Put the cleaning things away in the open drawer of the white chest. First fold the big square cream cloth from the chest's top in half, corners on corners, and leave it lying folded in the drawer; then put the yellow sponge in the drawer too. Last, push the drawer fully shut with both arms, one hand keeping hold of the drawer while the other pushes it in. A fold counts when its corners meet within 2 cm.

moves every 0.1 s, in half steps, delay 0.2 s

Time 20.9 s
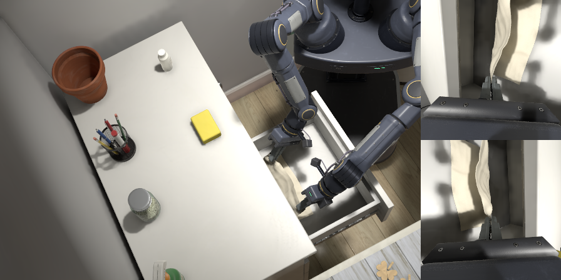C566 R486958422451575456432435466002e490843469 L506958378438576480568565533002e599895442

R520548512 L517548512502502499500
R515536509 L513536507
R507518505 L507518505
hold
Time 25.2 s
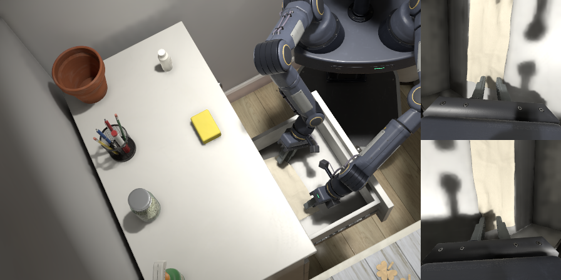C566 R493974426455581463427443463024e492854461 L514974384443581487573557537024e603900441

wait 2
R485498494 L481500492
R470500488 L465500484
R477500490 L473500491
hold
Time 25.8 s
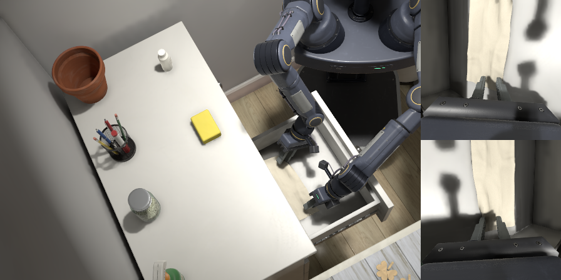C566 R492974425455581462427443463024e491854461 L512974383443581487573558537024e600902442

hold
hold
R501490502 L504492502
R502484503 L505484503
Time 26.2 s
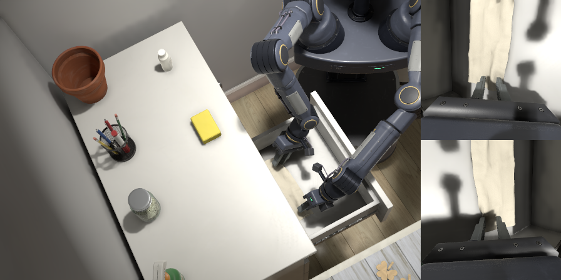C566 R489974423455581462427443463024e490854461 L508974382443581487573557537024e594904443

R508488507 L509486505
R511498511 L514498504
R509506508 L510506503
R505508503 L504508502
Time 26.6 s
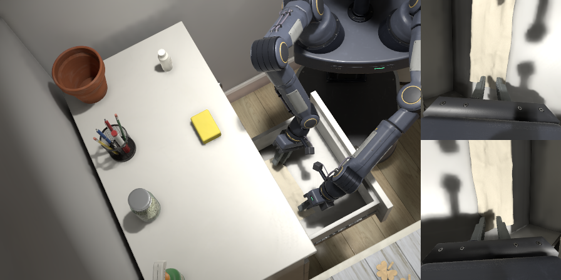C566 R490972424456581462427443463024e490852462 L509972382443581487573557537024e596902443

R501508502 L501506502
R498506501 L500502500
R489502496 L490500497
R480500490 L482500494
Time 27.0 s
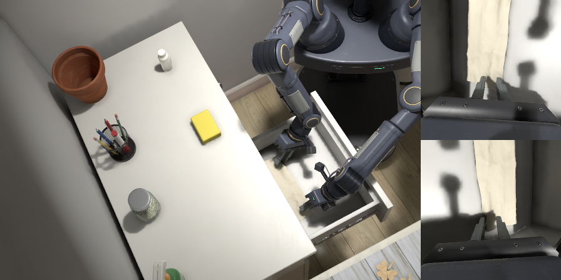C566 R491974425455581462427443463024e490854461 L510974382443581487573557537024e597903443

R481500492
hold
R501500502 L502500503
hold
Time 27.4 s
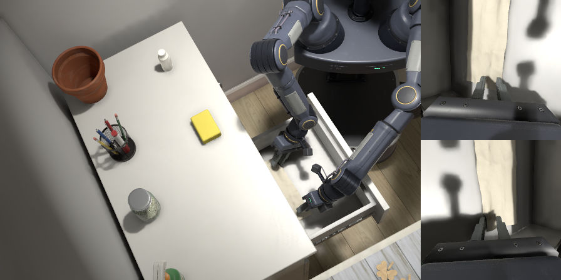C566 R487974423455581462427443463024e489854462 L507974381443581487573557537024e592905444

R504500502
R511500507 L511500507500500497500
R521500511500500497500 L521502511e520484490
R528500513 L527502515502500499500
R530502515502500496500 L531502516503500498500
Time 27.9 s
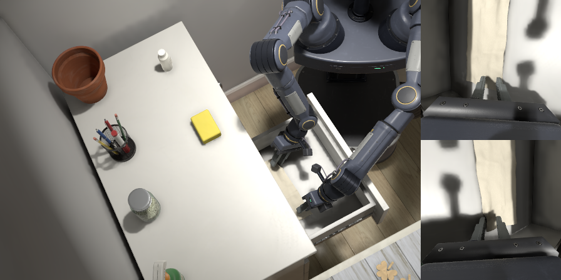C566 R488974424455581462427443463024e489854461 L509974381444582487574557537024e595903443

R527502515 L528502516502500496500
R523498513500500497500 L524498514
R515486509500504497500 L515486509503496500500
R505472503498508497500 L507474502506492501500
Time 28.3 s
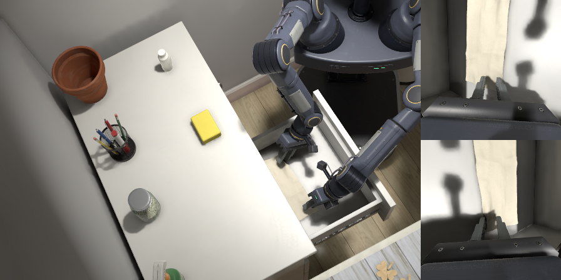C566 R493974426457583463425445463024e491854461 L514974384445583488575555537024e600900442

R501474504493516495500 L504472502508484501500
R501482504489524493500 L504480502510476503500
R501488504488528491500e490502503 L504488499512472506500
R500490503488530491500 L504490499515470506500
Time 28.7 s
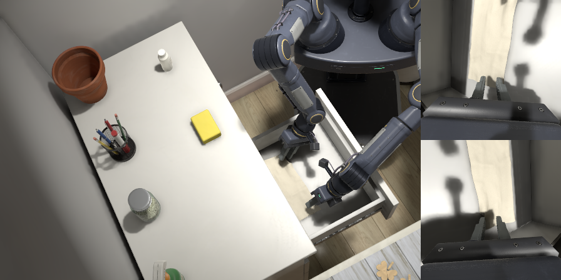C566 R495970427457583464422446469024e491850463 L515970384446583487572554545024e603895441

R500492503488532491500 L506492501514470504500
R501492504487532493500 L504492502514468504500
R499494506487532493500 L503494500514468504500
R501494507488532491500 L504492499514468504500
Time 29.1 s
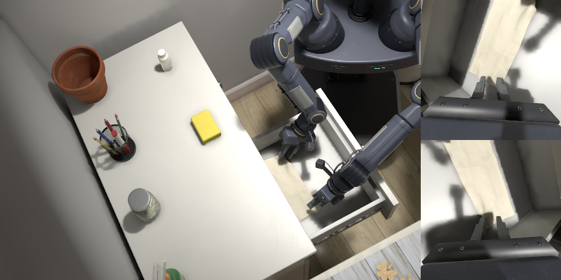C566 R495968428455583467414450493024e489850464 L516968384446583484557550565024e605892441

R501494504487532490500 L506494501517468505500
R501496504487530490500 L504494502515470506500
R501496504487532493500 L504496502514468504500
R501496504487532493500 L504496502514468504500
